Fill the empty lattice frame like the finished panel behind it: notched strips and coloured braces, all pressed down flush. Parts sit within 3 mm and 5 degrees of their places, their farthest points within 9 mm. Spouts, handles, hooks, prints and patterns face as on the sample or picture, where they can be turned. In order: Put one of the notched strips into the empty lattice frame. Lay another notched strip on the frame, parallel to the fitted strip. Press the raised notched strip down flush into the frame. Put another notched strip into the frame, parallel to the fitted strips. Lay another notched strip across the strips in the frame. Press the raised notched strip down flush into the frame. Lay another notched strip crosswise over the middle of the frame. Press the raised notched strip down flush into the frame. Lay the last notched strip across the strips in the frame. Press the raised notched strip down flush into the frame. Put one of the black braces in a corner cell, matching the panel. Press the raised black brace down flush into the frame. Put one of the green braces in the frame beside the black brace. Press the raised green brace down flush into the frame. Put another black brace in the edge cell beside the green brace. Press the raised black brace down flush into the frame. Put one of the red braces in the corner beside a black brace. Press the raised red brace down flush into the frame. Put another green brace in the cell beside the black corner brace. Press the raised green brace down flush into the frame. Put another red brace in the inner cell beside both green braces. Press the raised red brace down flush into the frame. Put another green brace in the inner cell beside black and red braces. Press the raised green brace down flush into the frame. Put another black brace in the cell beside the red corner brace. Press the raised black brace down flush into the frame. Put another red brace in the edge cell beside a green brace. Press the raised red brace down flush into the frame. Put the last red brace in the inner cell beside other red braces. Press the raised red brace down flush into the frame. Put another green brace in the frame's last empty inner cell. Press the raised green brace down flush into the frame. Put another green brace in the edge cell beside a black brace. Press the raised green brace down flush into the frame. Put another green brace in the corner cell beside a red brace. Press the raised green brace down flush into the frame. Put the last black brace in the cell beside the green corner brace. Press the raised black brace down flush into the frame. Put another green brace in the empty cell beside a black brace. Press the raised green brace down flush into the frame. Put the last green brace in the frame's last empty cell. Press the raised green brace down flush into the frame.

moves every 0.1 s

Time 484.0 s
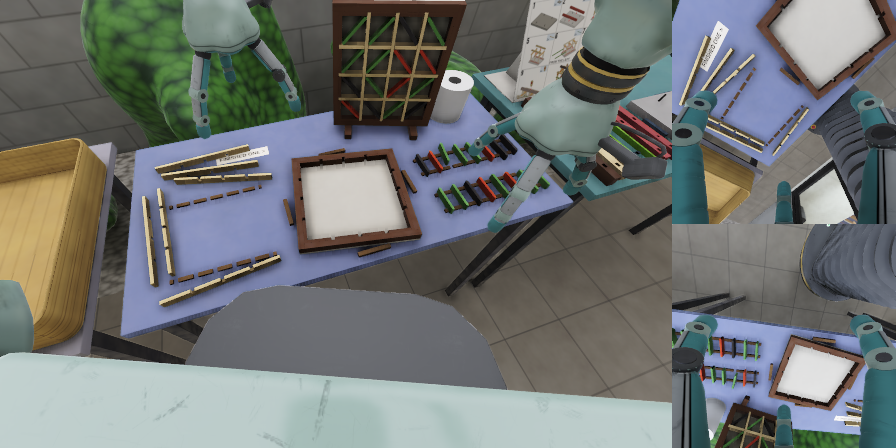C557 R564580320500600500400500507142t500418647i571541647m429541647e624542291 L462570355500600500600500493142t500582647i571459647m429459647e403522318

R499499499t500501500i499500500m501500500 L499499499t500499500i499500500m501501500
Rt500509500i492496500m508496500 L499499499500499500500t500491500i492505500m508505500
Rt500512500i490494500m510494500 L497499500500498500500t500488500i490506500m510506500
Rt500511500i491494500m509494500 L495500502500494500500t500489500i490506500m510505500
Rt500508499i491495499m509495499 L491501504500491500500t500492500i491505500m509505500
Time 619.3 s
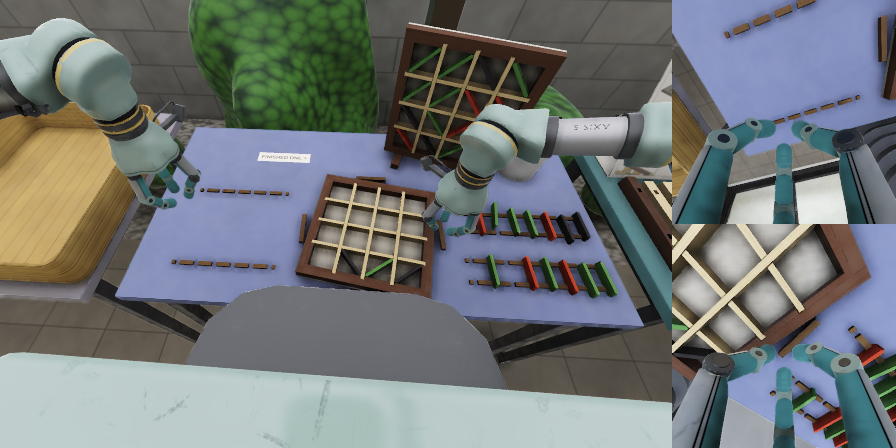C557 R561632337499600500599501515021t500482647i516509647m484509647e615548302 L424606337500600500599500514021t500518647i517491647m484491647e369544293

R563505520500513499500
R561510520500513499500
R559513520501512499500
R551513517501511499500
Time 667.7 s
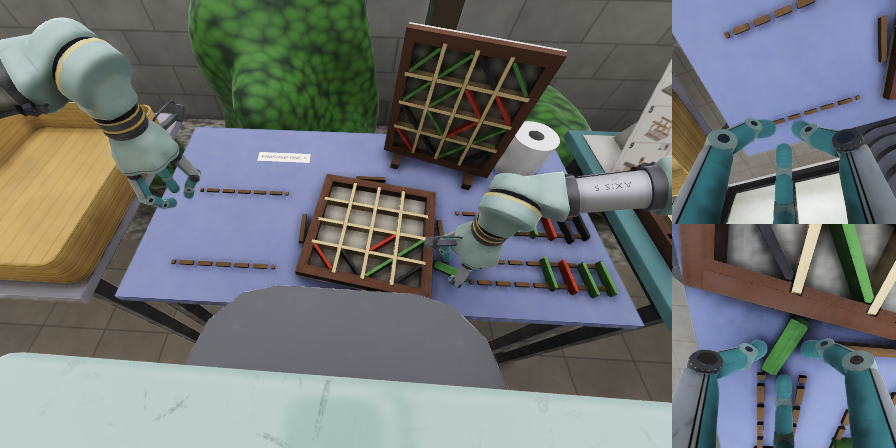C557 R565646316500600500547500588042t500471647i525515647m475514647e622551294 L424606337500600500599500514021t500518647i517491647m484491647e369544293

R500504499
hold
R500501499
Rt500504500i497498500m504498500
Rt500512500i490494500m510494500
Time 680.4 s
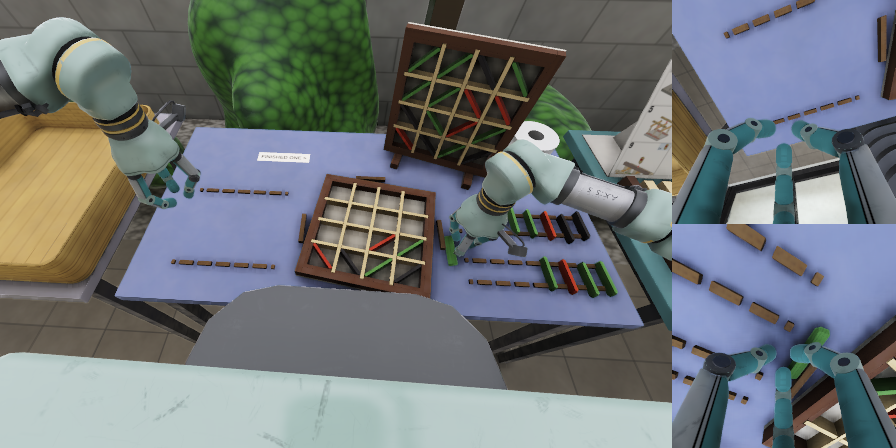C557 R571643331500600500400500508019t500482647i515507646m485508646e624577285 L424606337500600500599500514021t500518647i517491647m484491647e369544293

R495497499m499505501
R495497499
R494498499i502508502
R494499499
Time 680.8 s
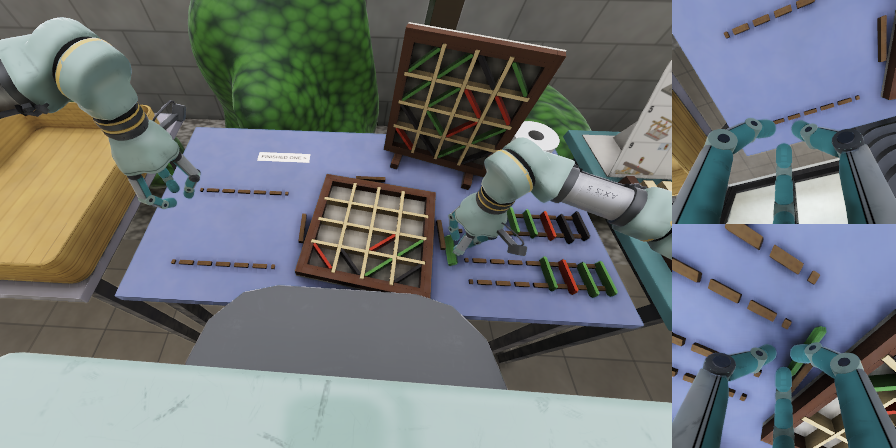C557 R570643331500600500400500508019t500482647i515508646m485508646e624576286 L424606337500600500599500514021t500518647i517491647m484491647e369544293

R494499499m498506502
Ri503509503m498506502
R494500499
R494501499m497507503
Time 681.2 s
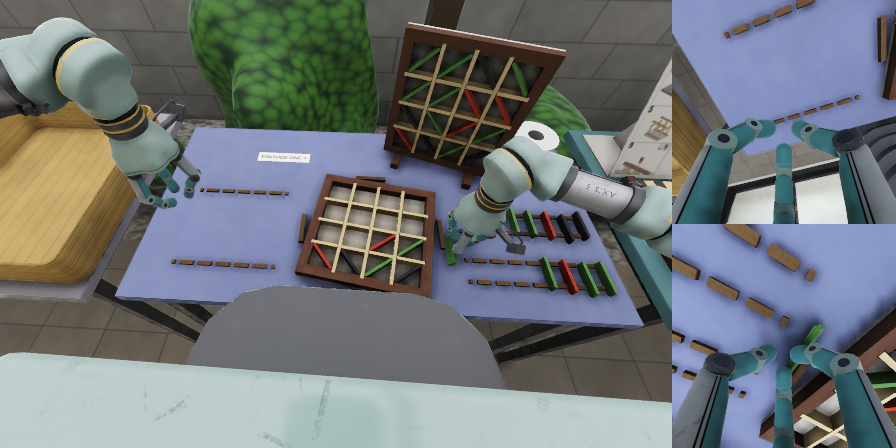C557 R569642331500600500400500508018t500482647i514508645m485508646e623576287 L424606337500600500599500514021t500518647i517491647m484491647e369544293

R493502499i504509504
R495501499i505509504
R496501498i505510504m496507503
R499499498i507506504
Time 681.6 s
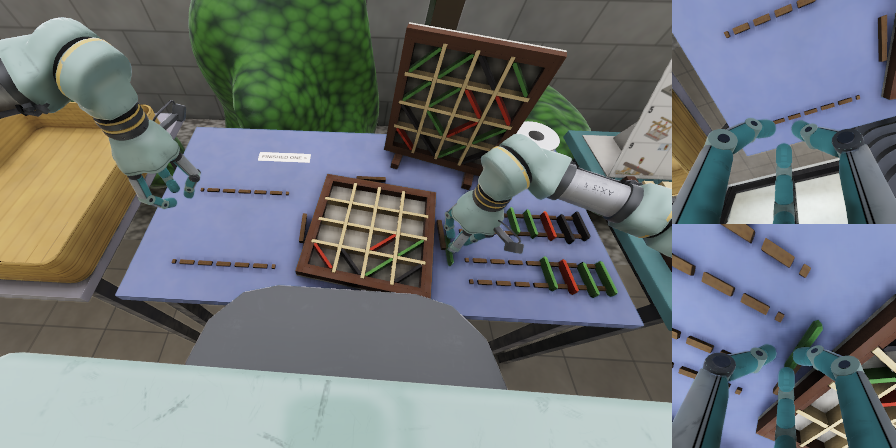C557 R568641332499600500400499508021t500482647i514513647m486512647e623576287 L425606337500600500599500514021t500518647i517491647m484491647e370544293

R500497498i507506503m495504502
R501492498m495502502
R501488498i506503502
R500488498i503499500m500497499
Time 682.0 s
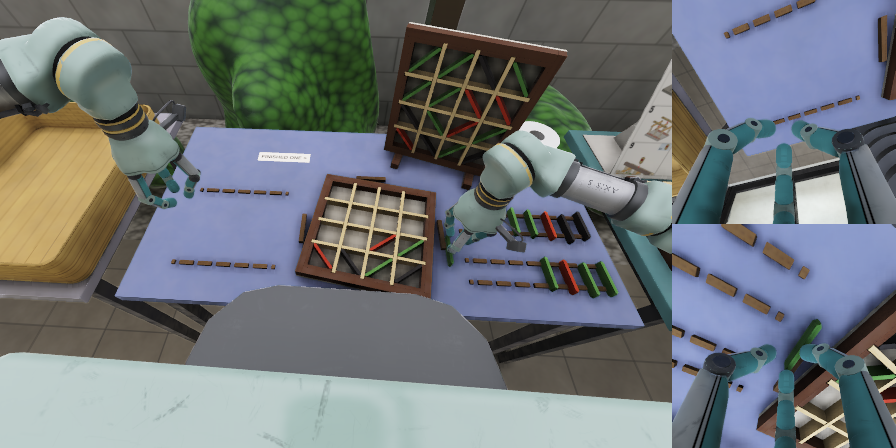C557 R568639331499600500400499507029t500482647i520517649m481514649e623575287 L424606337500600500599500514021t500518647i517491647m484491647e369544293

Ri498494498m503496498
Ri496493498m503496498
Ri496495498
hold
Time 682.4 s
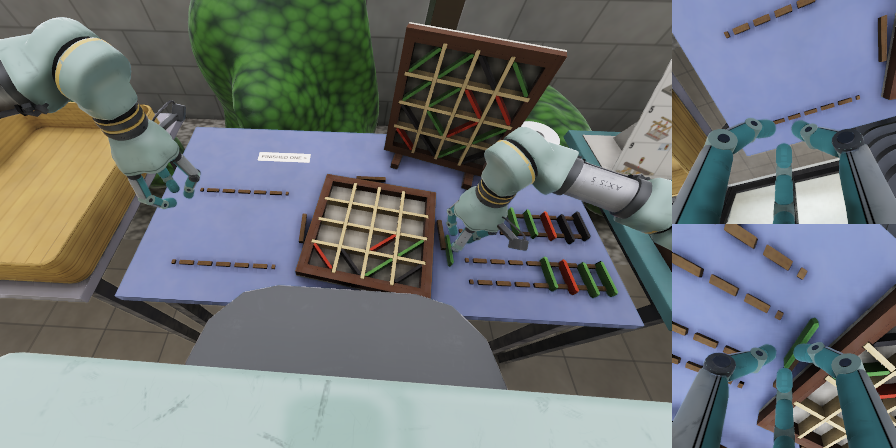C557 R568638331499600500400499507022t500482647i516510647m484510647e624574287 L424606337500600500599500514021t500518647i517491647m484491647e369544293

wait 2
R500495499i500499500
R500491499
R500485499500496500500
R500482499500491500500e501485505
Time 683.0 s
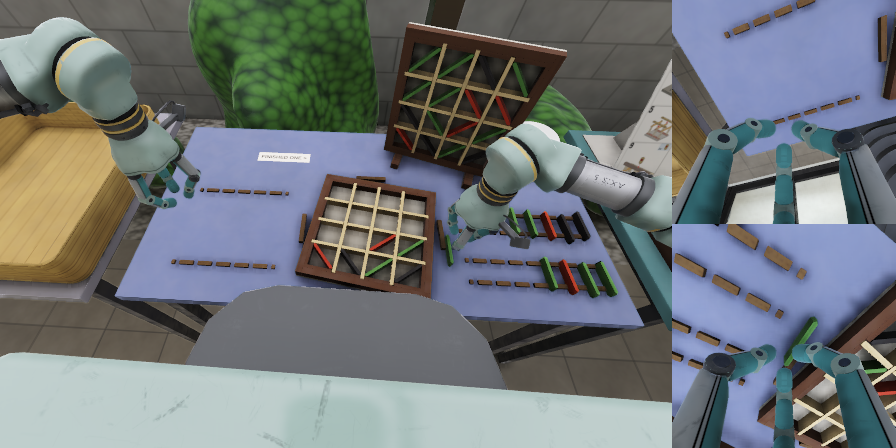C557 R568636331499600500400499507021t500482647i516509647m484510647e624573288 L424606337500600500599500514021t500518647i517491647m484491647e369544293

R500484499500482500500
R500489498500475500500
R499495497500468500500
R499498497500464500500
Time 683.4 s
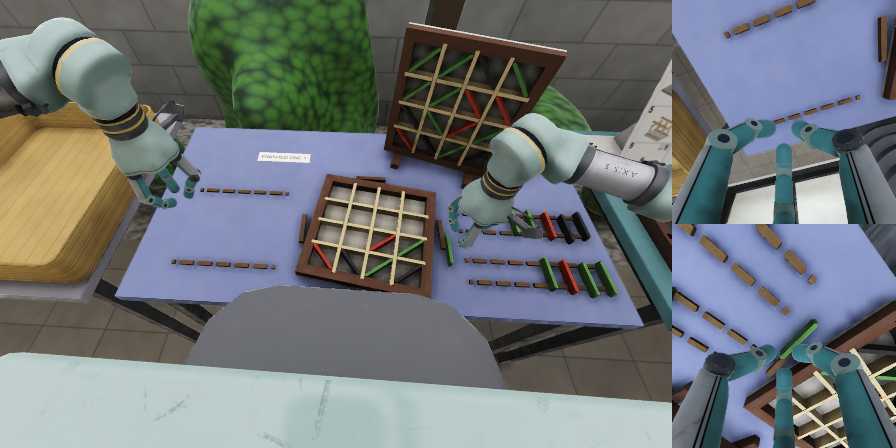C557 R568632331500600500402500483021t500482647i516509647m484510647e624569289 L424606337500600500599500514021t500518647i517491647m484491647e369544293

R499499497501462500500
R499499497501462500500
R499499497500462500500
R499498497500461500500
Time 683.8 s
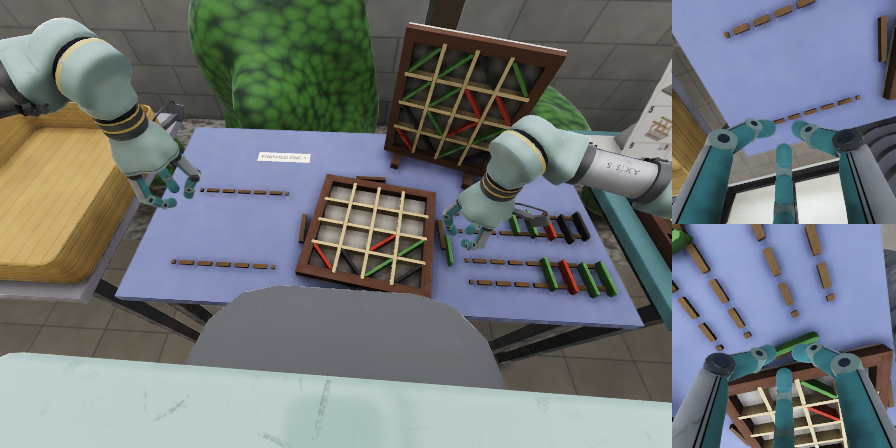C557 R568632330500600500418500443021t500482647i516509647m484510647e625566289 L424606337500600500599500514021t500518647i517491647m484491647e369544293

R498498497500461500500
R498498497500461500500
R499499497500462500500
R499499498500462500500
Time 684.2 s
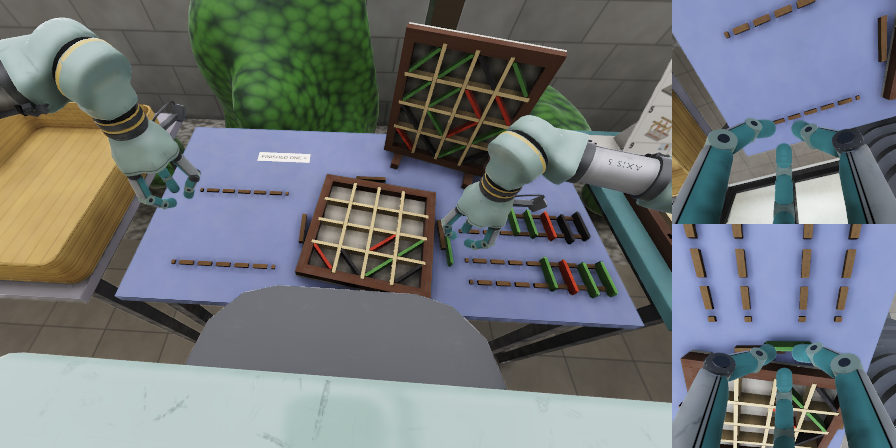C557 R567632330500600500450500413021t500482647i516509647m484510647e625563290 L424606337500600500599500514021t500518647i517491647m484491647e369544293

R499499497500462500500
R498499497500461500500
R498499497501461500500
R499499497500461500500
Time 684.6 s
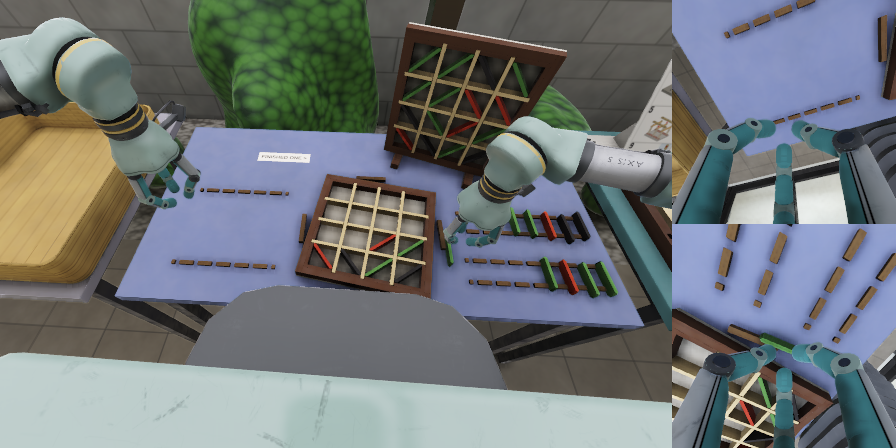C557 R566632329500600500491500400021t500482647i516509647m484510647e624560291 L424606337500600500599500514021t500518647i517491647m484491647e369544293

R499499497500462501500
R499499497500462500500
R499499498500462500500
R499498498500461500500
